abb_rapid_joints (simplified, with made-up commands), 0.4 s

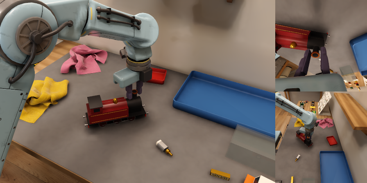R joints 11 28 1 88 -21 75 79, 584 -99 101, 0 0 -100, 94 -35 0, 28. Torso joints 357. Base. Camera 56 -373 563, 70 36 -62, 47 -88 2
MoveAbsJ [11.1,28.4,0.6,88.3,-21.3,74.8,79.0], v10, fine, tool0;
g_MoveTo 27.7;
Set_torso [356.6];
Set_base [0.0,0.0,0.0];

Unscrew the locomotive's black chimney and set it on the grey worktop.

MoveAbsJ [3.9,27.9,-11.6,89.8,-14.5,74.4,123.1], v150, fine, tool0;
Set_base [0.0,0.1,0.0];
